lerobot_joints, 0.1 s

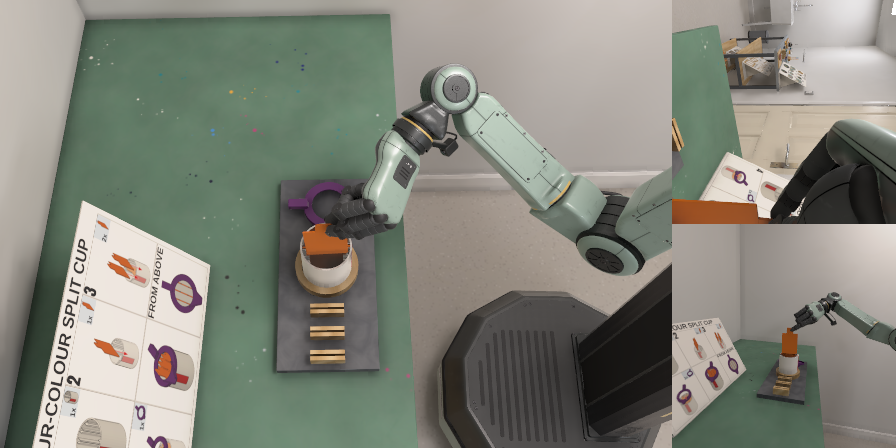R joints 32 5 113 68 -94 -118, 574 -52 248, 79 15 -59, -5 98 19, 0, tips 19 50 148, 22 67 150, 8 53 76, -13 51 68. Torso joints 784. Camera 548 398 1181, 2 -43 -90, -100 -3 -1
{"j1.pos": 32.5, "j2.pos": 5.2, "j3.pos": 113.4, "j4.pos": 67.9, "j5.pos": -93.7, "j6.pos": -117.8, "grip.pos": 0, "thumb_x.pos": 19.5, "thumb_y.pos": 50.3, "thumb_z.pos": 148.2, "index_x.pos": 22.1, "index_y.pos": 66.5, "index_z.pos": 150.1, "middle_x.pos": 8.0, "middle_y.pos": 53.4, "middle_z.pos": 76.3, "ring_x.pos": -13.5, "ring_y.pos": 50.7, "ring_z.pos": 67.8, "t1.pos": 783.8}

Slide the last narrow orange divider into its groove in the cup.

{"j1.pos": 32.8, "j2.pos": 4.0, "j3.pos": 112.8, "j4.pos": 68.9, "j5.pos": -91.9, "j6.pos": -119.4, "grip.pos": 0, "thumb_x.pos": 20.5, "thumb_y.pos": 60.6, "thumb_z.pos": 145.0, "index_x.pos": 23.3, "index_y.pos": 56.3, "index_z.pos": 146.8, "middle_x.pos": 8.0, "middle_y.pos": 53.4, "middle_z.pos": 76.2, "ring_x.pos": -13.5, "ring_y.pos": 50.3, "ring_z.pos": 68.5, "t1.pos": 783.8}
